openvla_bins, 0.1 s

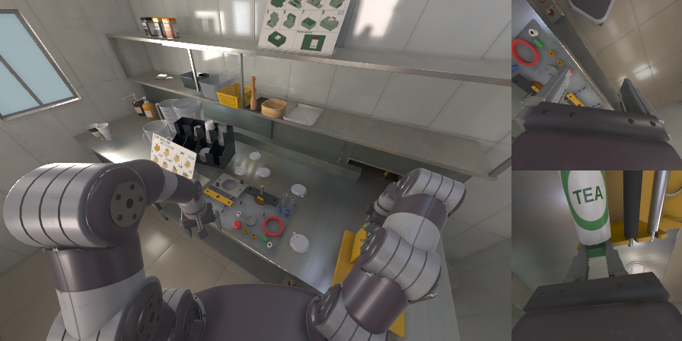R 497 241 751, 0 72 69, -52 59 -62, 33. L -186 215 622, 0 72 70, -96 19 -19, 94. Base. Camera 882, 0 -72 -69

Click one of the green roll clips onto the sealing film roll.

129 129 129 128 128 128 3 128 128 128 128 128 128 255 128 128 128
